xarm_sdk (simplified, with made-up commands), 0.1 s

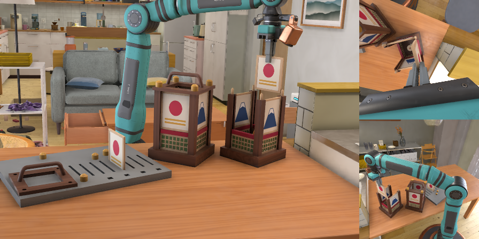R 544 349 358, 0 0 -100, -30 95 0, 5. Camera 1846 -696 519, -86 45 -24, 46 89 3
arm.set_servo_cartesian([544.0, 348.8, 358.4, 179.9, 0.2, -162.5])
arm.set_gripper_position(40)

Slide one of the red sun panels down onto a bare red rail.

arm.set_servo_cartesian([543.9, 349.2, 351.0, 179.9, 0.2, -162.5])
arm.set_gripper_position(38)
